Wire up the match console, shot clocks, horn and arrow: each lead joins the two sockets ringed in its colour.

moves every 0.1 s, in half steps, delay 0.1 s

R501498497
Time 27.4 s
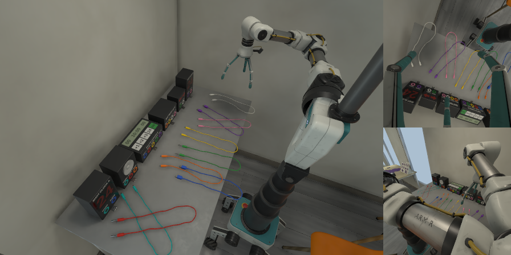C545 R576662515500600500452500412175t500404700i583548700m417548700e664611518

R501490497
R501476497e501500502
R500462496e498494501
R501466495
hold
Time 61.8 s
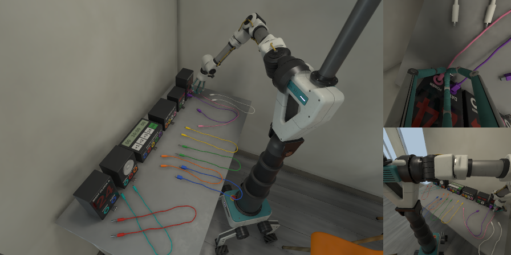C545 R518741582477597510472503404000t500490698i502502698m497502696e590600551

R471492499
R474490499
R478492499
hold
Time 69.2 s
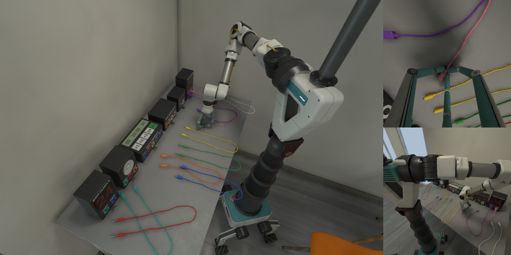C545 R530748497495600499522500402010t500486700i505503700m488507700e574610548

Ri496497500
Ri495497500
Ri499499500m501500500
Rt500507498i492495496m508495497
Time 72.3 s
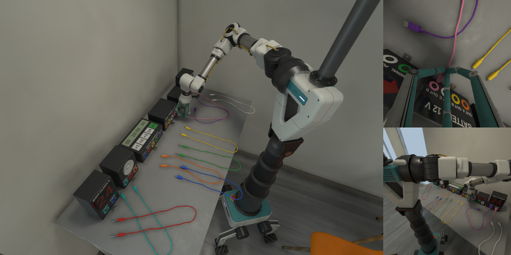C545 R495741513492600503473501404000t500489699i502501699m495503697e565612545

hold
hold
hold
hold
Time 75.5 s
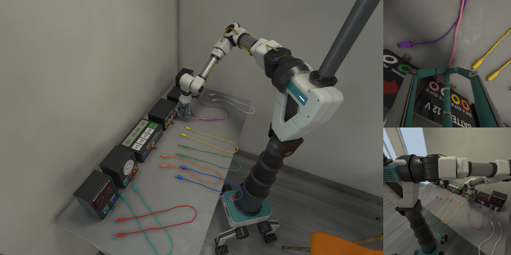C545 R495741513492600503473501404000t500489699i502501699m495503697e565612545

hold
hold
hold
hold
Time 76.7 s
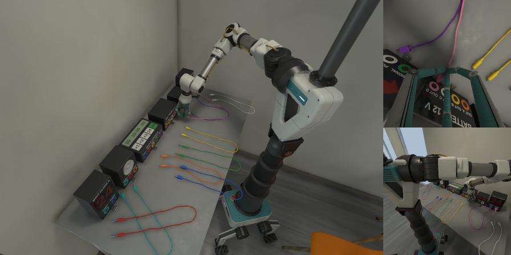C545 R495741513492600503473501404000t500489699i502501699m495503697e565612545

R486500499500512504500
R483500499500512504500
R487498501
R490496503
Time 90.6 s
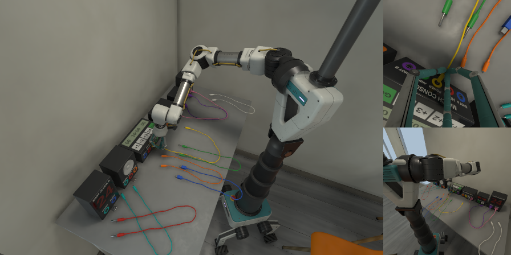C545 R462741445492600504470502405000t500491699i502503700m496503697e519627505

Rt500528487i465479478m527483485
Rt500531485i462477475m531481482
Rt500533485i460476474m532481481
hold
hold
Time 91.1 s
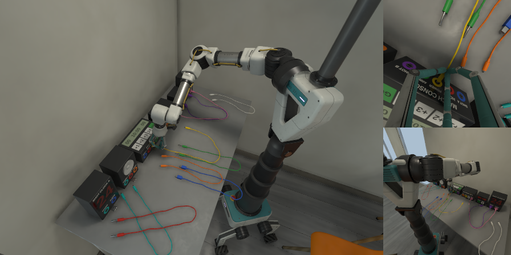C545 R462741445492600504470502405000t500491699i502503699m496503696e519627505

hold
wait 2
R497496502503502510500t500539479i452471465m540476473
R498496501506502518500t500541478i451470463m542475471
R499496503509500523500i450470462
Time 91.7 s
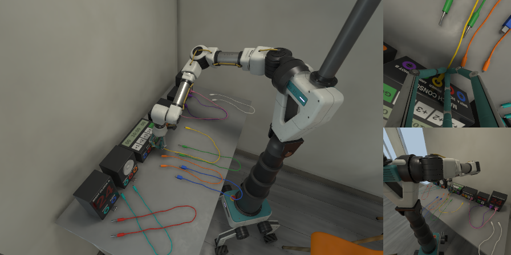C545 R461741445489599505469502405000t500491699i502503699m497503696e519627506

R498496504509500523500t500541478
R491496505508500516500
R486494508m540474471
R480494510
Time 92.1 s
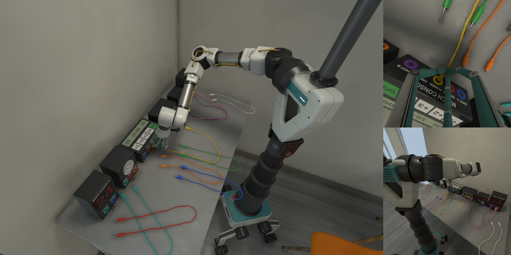C545 R461741445479597509469502405000t500491698i502503699m499504696e520628507

R478492513
hold
R485492509
hold
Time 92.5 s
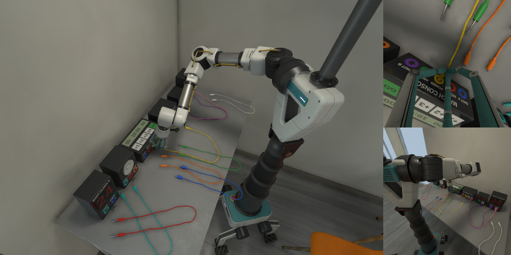C545 R460741445479597509470503405000t500491699i502502699m498504696e520628507

hold
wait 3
R491494505t500535483i457474471m533478479
R497494502t500530486i462477476m527481484
R502496499t500526488i467480480m523484487
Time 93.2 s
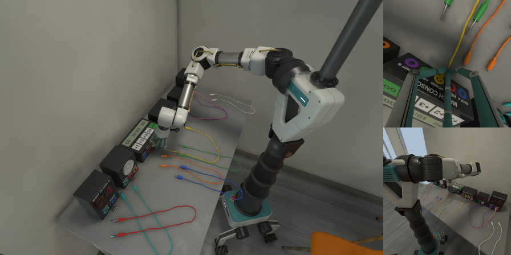C545 R460741445479597509469503405000t500491699i502502699m498504696e520628507

R508496498t500525490i469481482m521485489
R508496498t500517493i479487488m514490494
R508496498500500500500t500503498i498498496m499499500
Rt500492500i512506499m488505503
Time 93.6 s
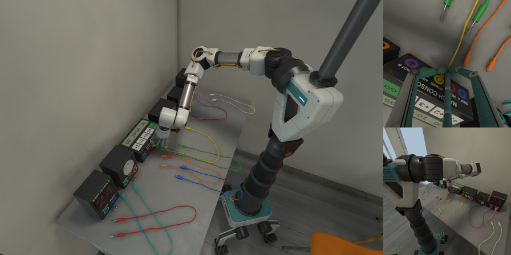C545 R461741445478597510469503405000t500490699i502503699m498504696e520629507

Rt500490501i515507500m485506504
Ri515506502m490505503
Rt500498501i506502501m497502501
R501498497i500500501
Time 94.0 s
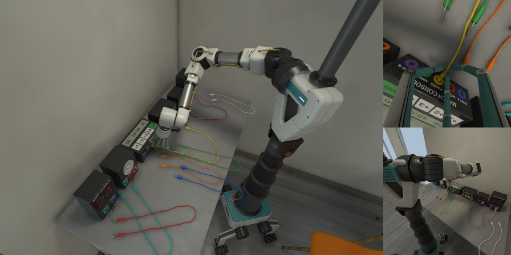C545 R461741445478597510469502405026t500481700i518510699m484509700e520629507

Ri498499500
hold
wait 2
R510476501
R521456508
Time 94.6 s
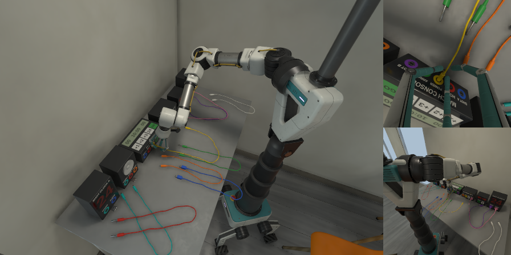C545 R461741445478597510469502405024t500481700i516509700m484510700e520628507

R543442533497496502500e537466562
R565446559494492501500e562462589
R582456582491490501500e587462606
R588468592491490501500e601462607
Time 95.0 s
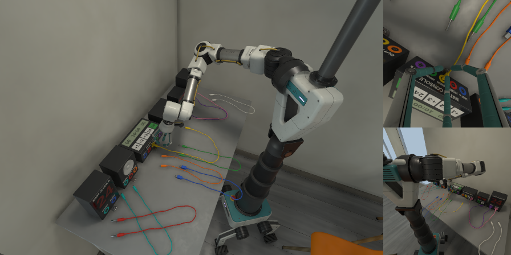C545 R469732452477597507472500404024t500482700i516509700m484510700e530622521

R590486595491490501500
R592500596491490501500
R591510594491490501500
R593514593491490501500
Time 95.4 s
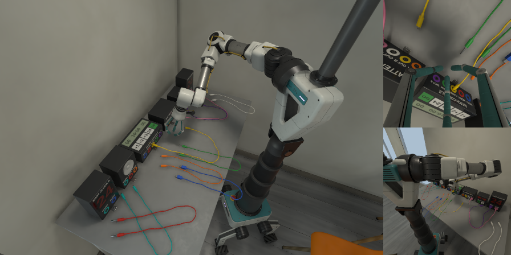C545 R485730469476597499478494403024t500482700i516509700m484510700e550617538

R589514591491490501500
R582512586491490501500
R566510568
R547506547496496500500
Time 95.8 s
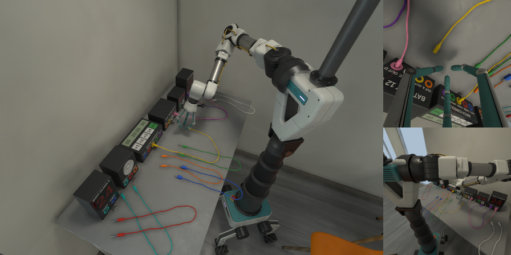C545 R500733485476597492484488402024t500481700i516509700m484510700e570610547

R525502522
hold
R504498500
hold
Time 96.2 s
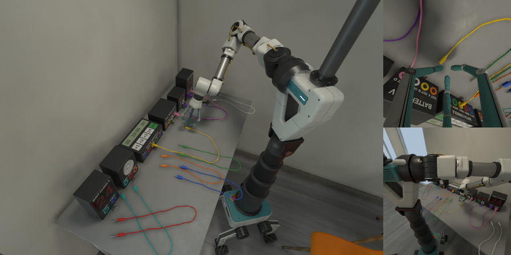C545 R504733489476597491486487402024t500481700i516509700m484510700e573609548

hold
R502498499
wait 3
R504512500507498491500
R507528500512498481500
R509542499516498472500
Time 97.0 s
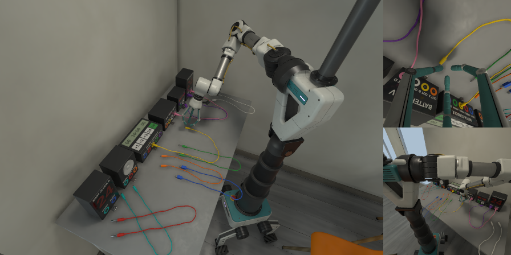C545 R505735489478597492486489402024t500481700i516509700m484510700e570610547

R509546499518498471500
R509544499513498478500
R507540500
R505532501502500496500
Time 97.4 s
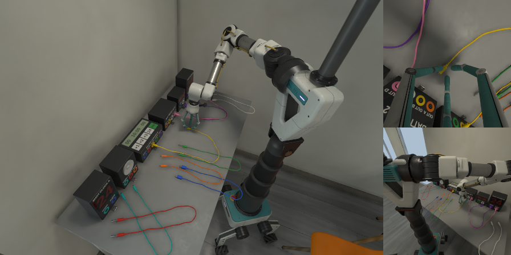C545 R507743490494600501486500401024t500481700i516509700m484510700e560616543

R504524500502500499500
R503512498
hold
hold
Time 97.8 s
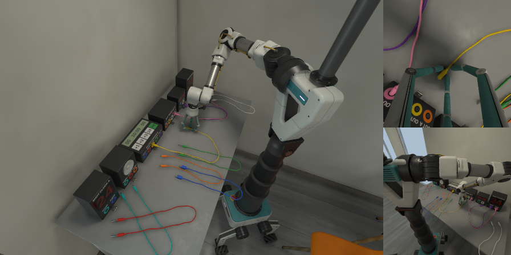C545 R507748490495600502486501401024t500482700i516509699m484510700e558617542

Rt500504500i498499500m502498500
R502500499t500506500i496498500m504497500
Rt500506500i496498500m504497500
Rt500506500i496498500m505498500
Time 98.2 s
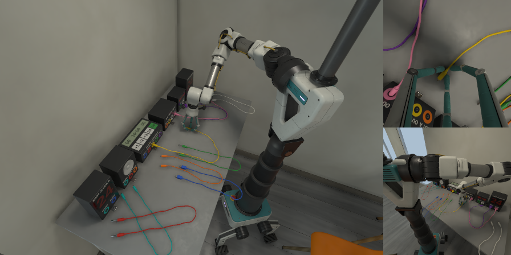C545 R507748490495600502486501401016t500487700i513507699m487507700e558617542

Rt500501499i496498500m501500499
Ri496498500m500500499
Ri496497500
Ri496498500
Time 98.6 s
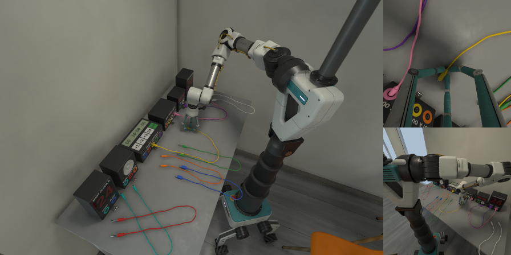C545 R507748490495600502486501401012t500487699i509505699m487508699e558617542

Ri496498500m499500500
Ri496497500
Ri496497500
Ri496497500
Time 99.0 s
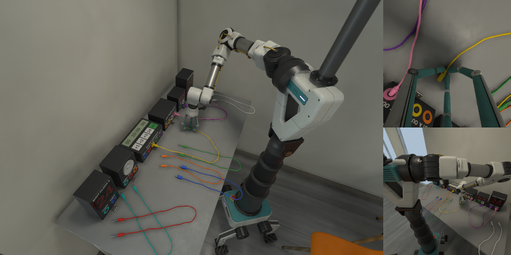C545 R507748490495600502486501401010t500487699i505504700m487508699e558617542

Rt500499500i495497500
Ri495497500
Ri495497499
Rt500506498i494496497m507496498
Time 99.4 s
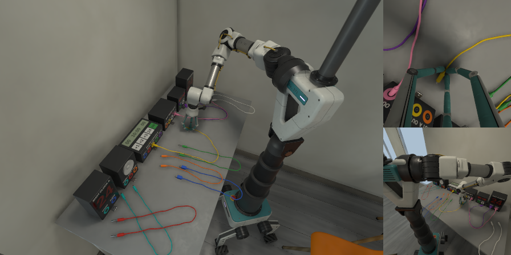C545 R507748490495600502486501401008t500485700i501501700m487508699e558617542

Rt500513496i487492493m515491495
Rt500517494i481488489m519489492
Rt500514495i483489491m513492494
Rt500511496i486491493m510495496
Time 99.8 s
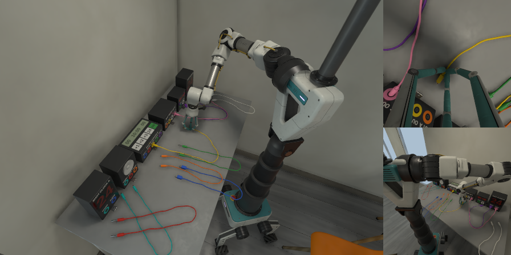C545 R507748490495600502486501401001t500489699i500501699m493504697e558617542

R503500498
hold
hold
Rt500513496i484490492m512493495
Rt500514495i482489491m514492494
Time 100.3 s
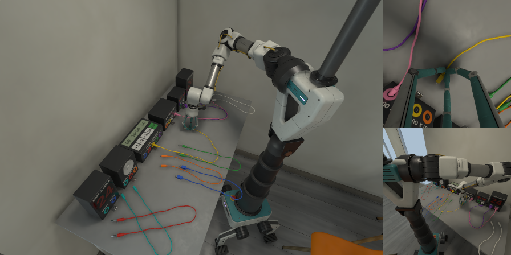C545 R507748490495600502486501401001t500489699i500501699m493504697e558617542

Rt500516494i480488489m516491493
hold
hold
R502488499t500524490i471482482m525486487
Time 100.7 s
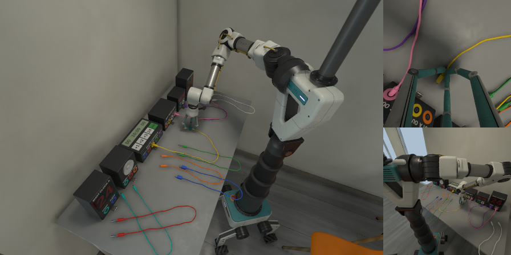C545 R507748490495600502486501401000t500489698i500501699m493504697e558617542

R502474499500502500500t500530486i463478475m532481481
R497452499501504502500t500528488i466479478m529483484
R487438498501508502500t500522491i473483484m522488489
R455438503499512503500
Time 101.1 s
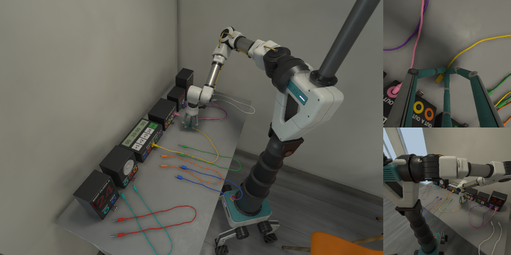C545 R507743491494600502485501401000t500489698i500501699m494503697e561615543

R424452506499514503500
R410478509502514503500e463498485
R417502510502512503500e454506478
R441520510502508503500e460508480
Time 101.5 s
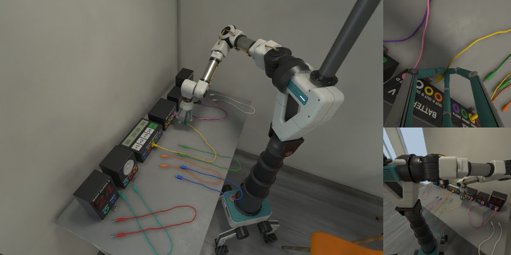C545 R494736492493600503476501403000t500489698i500501699m494503697e555614541

R464528510501506502500
R485522506501502502500
hold
hold
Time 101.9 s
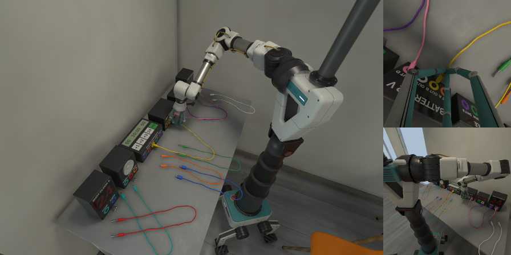C545 R487741494492600503473501404000t500489698i500501699m494503697e552616539

hold
hold
hold
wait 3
R496498498501504502500
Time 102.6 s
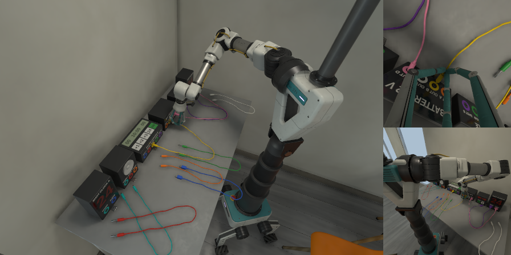C545 R487741494492600503473501404000t500489698i500501699m494503697e552616539

R489498497501508502500
R487498498
R488498500
R492496502
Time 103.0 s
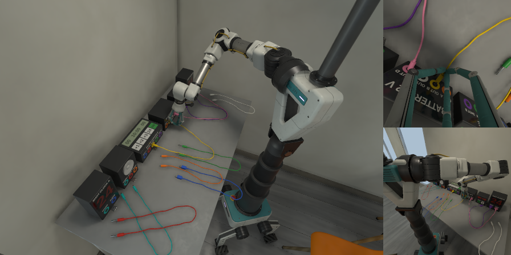C545 R485741494491600504470501405000t500489698i500501699m494503697e550616538

R492496502
R492496502
R492498502
Rt500524490i471482482m524487488
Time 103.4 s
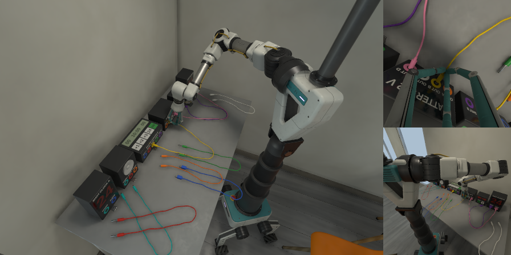C545 R483741495492600504470501405000t500489698i500501699m494503697e550617538

R494496501t500527488i467480479m527485485
R496496500t500530486i464478476m531483482
Rt500531485i462477474m532482481
Rt500531486
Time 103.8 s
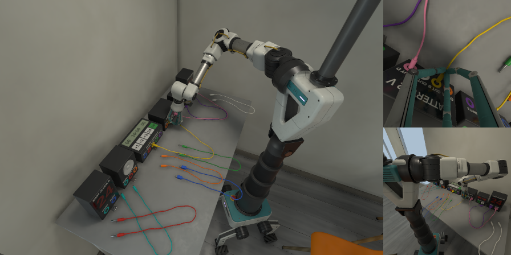C545 R483741495492600504470501405000t500489698i500501699m495503696e549617538

hold
hold
Ri462477475
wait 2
R497496502506500515500t500538481i454473466m540477474
R494496501510500524500t500540479i452472463m542476472
R492494502509500523500
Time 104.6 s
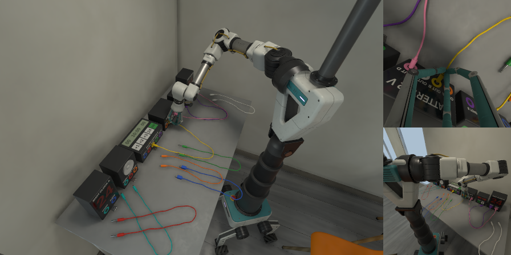C545 R483741495486599507470502405000t500490698i500501699m495502695e551617538

R486492504504500514500
R479492508
R476494510
R476494510i452471463
